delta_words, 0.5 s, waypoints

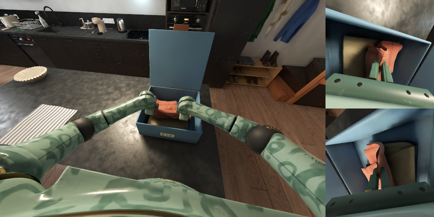R 132 567 437, 9 88 47, -15 48 -86, 8. L -61 565 474, 9 87 48, 15 -48 86, 8. Base. Head 10 50. Camera 714, 0 77 64, 100 0 0

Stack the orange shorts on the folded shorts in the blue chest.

R left 4 down 14 near 18 tipnear 5 tipleft 1 close 2 L left 4 down 14 near 18 tipnear 5 tipleft 1 close 2 B500500500
